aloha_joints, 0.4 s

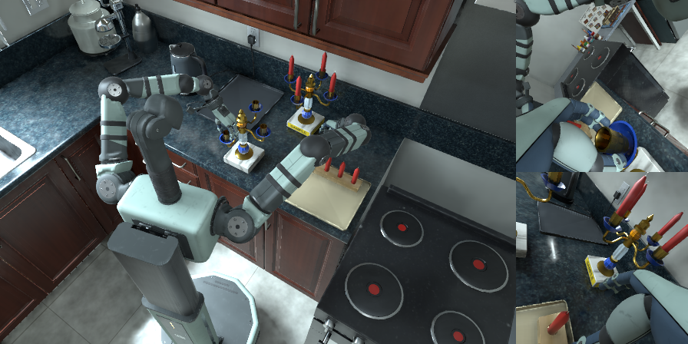R joints 134 28 -20 64 -51 -42 -13, 582 -362 187, -12 23 -97, 90 44 0, 74, tips 12 -4 104, 20 83 105, 5 83 105, -8 34 55. L joints 139 18 50 94 9 -55 -83, 438 -11 240, 0 0 -100, 28 96 0, 37, tips 12 -14 104, 20 -64 105, 5 -64 105, -8 -34 55. Torso joints 766. Base. Camera -417 -447 1212, 58 21 -78, 33 -94 -1
[2.421, 0.316, 0.868, 1.639, 0.161, -0.959, -1.455, 0.46, 0.012, -0.014, 0.104, 0.020, -0.064, 0.105, 0.005, -0.064, 0.105, -0.008, -0.034, 0.055, 2.337, 0.496, -0.355, 1.114, -0.890, -0.735, -0.227, 0.92, 0.012, -0.004, 0.104, 0.020, 0.083, 0.105, 0.005, 0.083, 0.105, -0.008, 0.034, 0.055, 0.766, 0.000, 0.000, 0.000]

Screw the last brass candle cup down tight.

[2.421, 0.316, 0.869, 1.638, 0.162, -0.958, -1.453, 0.28, 0.012, -0.023, 0.104, 0.020, -0.056, 0.105, 0.005, -0.056, 0.105, -0.008, -0.034, 0.055, 2.336, 0.496, -0.354, 1.113, -0.890, -0.736, -0.227, 0.92, 0.012, -0.005, 0.105, 0.020, 0.082, 0.105, 0.005, 0.083, 0.105, -0.008, 0.034, 0.055, 0.766, 0.000, 0.000, 0.000]
